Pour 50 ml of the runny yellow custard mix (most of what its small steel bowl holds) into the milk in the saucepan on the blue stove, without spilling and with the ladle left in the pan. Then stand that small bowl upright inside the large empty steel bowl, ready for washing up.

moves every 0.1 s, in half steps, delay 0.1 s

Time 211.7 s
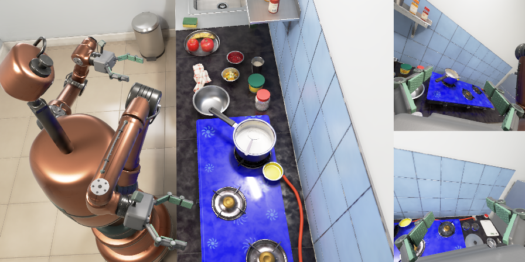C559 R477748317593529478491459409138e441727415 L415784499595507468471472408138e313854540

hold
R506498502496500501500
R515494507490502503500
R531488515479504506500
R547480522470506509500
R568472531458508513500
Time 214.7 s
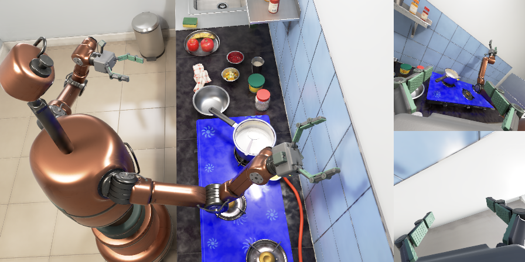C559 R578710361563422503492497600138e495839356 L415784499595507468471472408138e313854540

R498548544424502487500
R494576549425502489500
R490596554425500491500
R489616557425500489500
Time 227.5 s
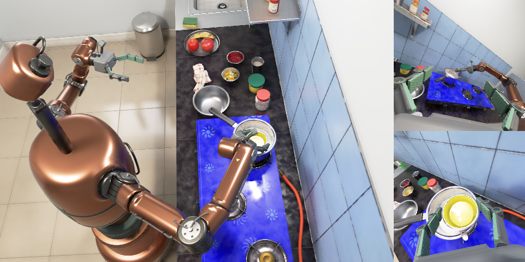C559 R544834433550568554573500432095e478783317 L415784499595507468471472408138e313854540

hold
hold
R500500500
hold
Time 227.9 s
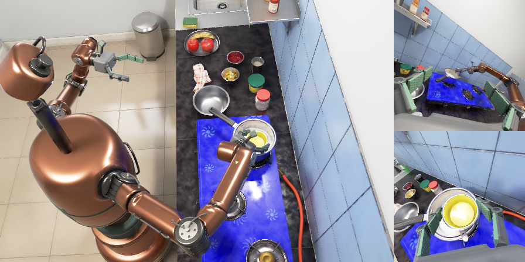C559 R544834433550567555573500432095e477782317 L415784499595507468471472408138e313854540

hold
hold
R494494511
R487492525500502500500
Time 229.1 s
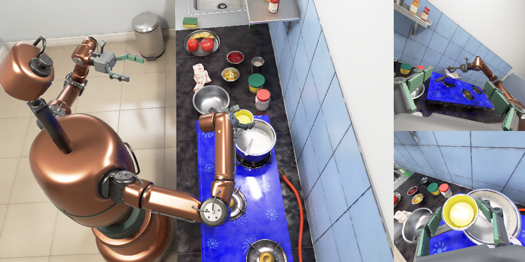C559 R528831466556567548565500424095e498804349 L415784499595507468472472408138e313854540

R440504621500512500500
R438506620500510500500
R439508619501510498500
R439512617501510498500
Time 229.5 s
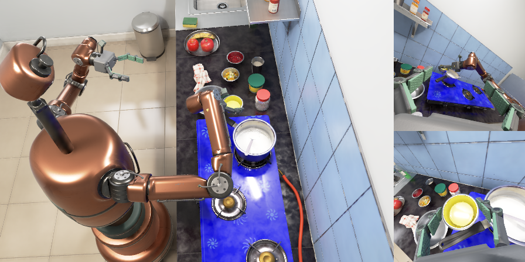C559 R518832487559568544559500420095e501808377 L415784499595507468472472408138e313854540

R439516617503510499500
R441522617502510501500
R442530614500510500500
R444540610500510500500
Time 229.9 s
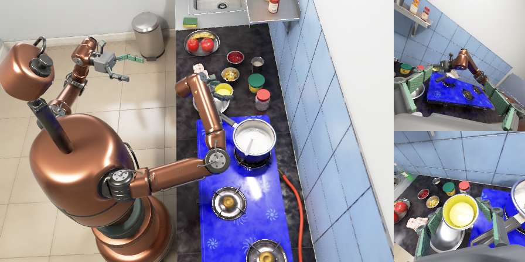C559 R508836508562568540554500416095e497810402 L415784499595507468472472408138e313854540

R447556600501508498500
R455572590503506499500
R467592565
R477604543502502501500
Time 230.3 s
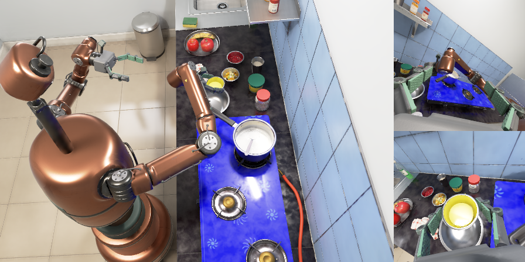C559 R500848525565567536549499413095e489815420 L415784499595507468472472408138e313854540

R485610525
R490604516
R495582509
R496556507
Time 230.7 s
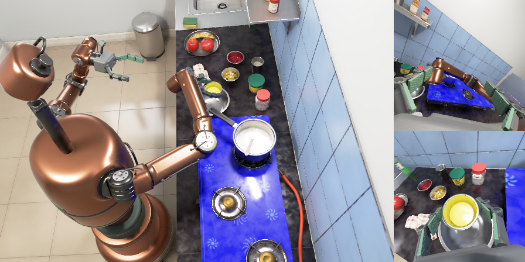C559 R497866529565567536549500413095e486824423 L415784499595507468471472408138e313854540

R499528502
hold
hold
hold
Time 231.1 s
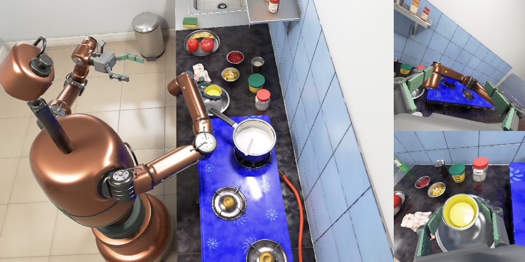C559 R497870529564567537549500413095e485826423 L415784499595507468471472408138e313854540

hold
hold
hold
R499498497
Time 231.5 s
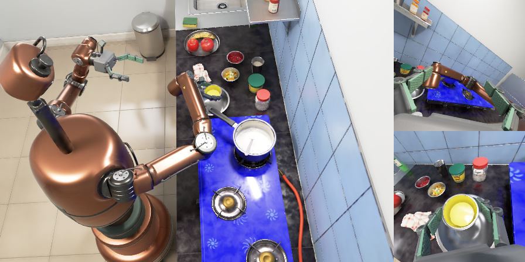C559 R497870529564567537549500413095e485826423 L415784499595507468471472408138e313854540

hold
hold
hold
R500510500e500500500
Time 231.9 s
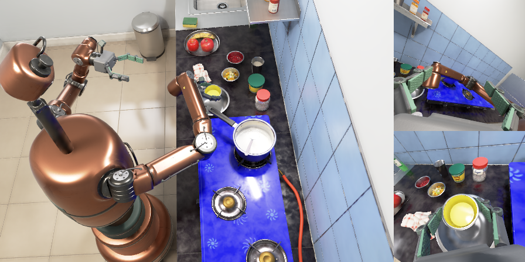C559 R497869529564567537549500413095e485826423 L415784499595507468471472408138e313854540

R500526500e502496501
R500548500e500498500
R503564499e498512499
R501572498500498500500
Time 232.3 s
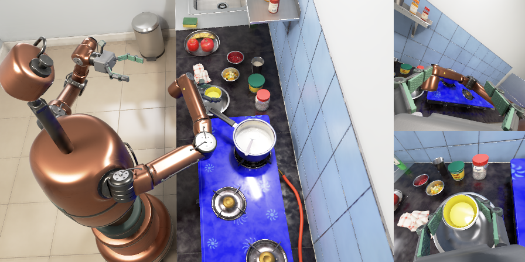C559 R498877529565567536549500413095e485826423 L415784499595507468471472408138e313854540

R501572498
R498566499e493518502
R500556500e494504506
R501546498e496500507
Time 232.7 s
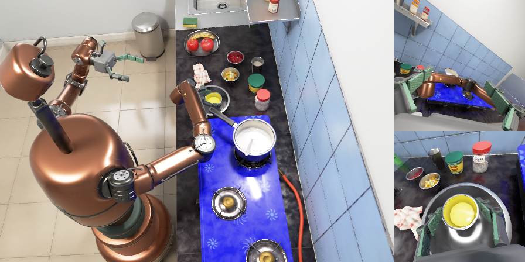C559 R498889529564567537550500413095e484830423 L415784499595507468471472408138e313854540

R501540498
R499530497
R499522497
R498510499
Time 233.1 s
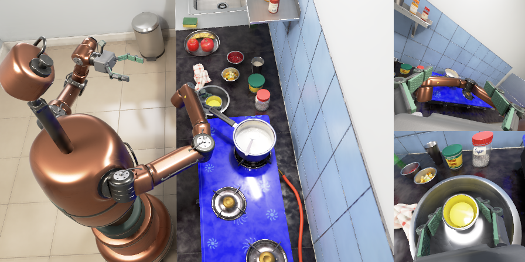C559 R498895529564567537550500413095e483832423 L415784499595507468471472408138e313854540

hold
hold
hold
R500500500500500500500
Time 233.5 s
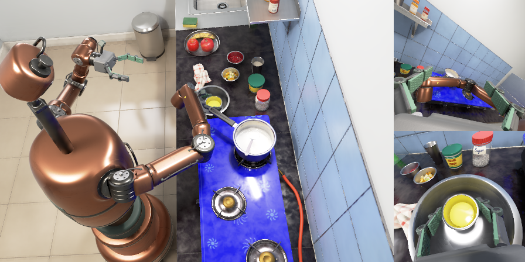C559 R498895529564567537550500413095e483832423 L415784499595507468471472408138e313854540

hold
hold
hold
hold
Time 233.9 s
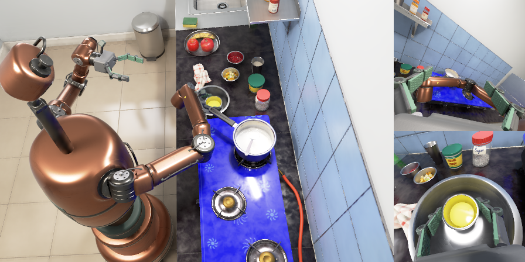C559 R498895529564567537550500413095e483832423 L415784499595507468471472408138e313854540

hold
hold
hold
R500500500500500500511
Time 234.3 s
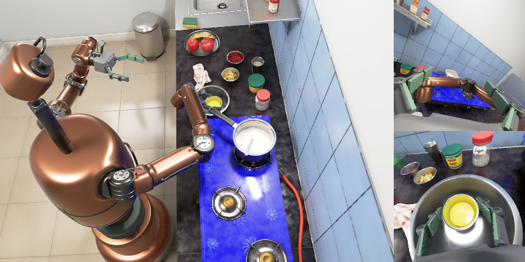C559 R498895529564567537550500413095e483832423 L415784499595507468471472408138e313854540

hold
hold
hold
R500496500
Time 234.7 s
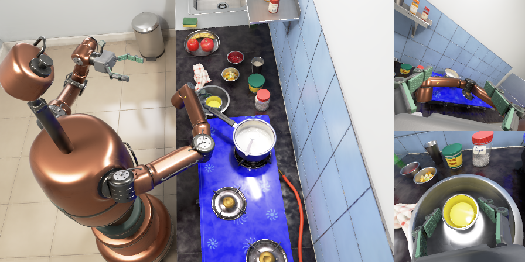C559 R498895529564567537550500413106e483832423 L415784499595507468471472408138e313854540

R498490499
R497478497
R495456496
R494434494
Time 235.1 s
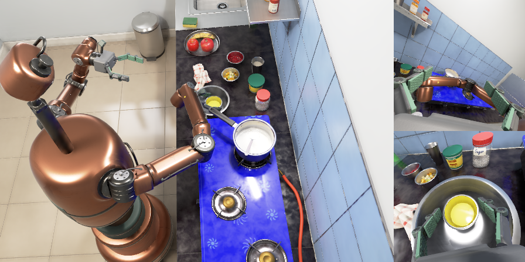C559 R497892529564567537550500413106e484830423 L415784499595507468471472408138e313854540

R482420490
R472414482498500499503
R457414477
R451412471500502500505
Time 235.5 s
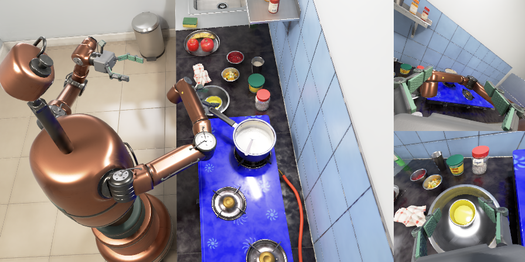C559 R493877526564567537550500414109e486823422 L415784499595507468471472408138e313854540

R445420469500502500500
R449428470
R462446476
R475464485
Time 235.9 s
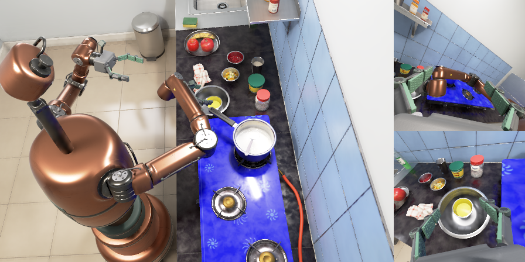C559 R484864521564567538550500413111e487817422 L415784499595507468471472408138e313854540

R486482491
R495492496
hold
hold
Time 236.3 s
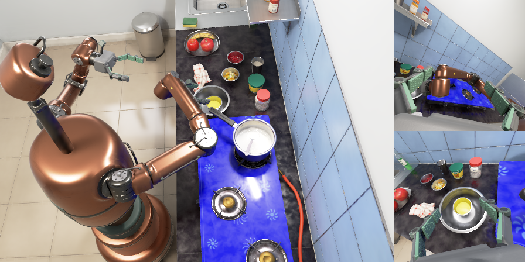C559 R482862520565567537550500413111e487816422 L415784499595507468471472408138e313854540

hold
hold
hold
hold
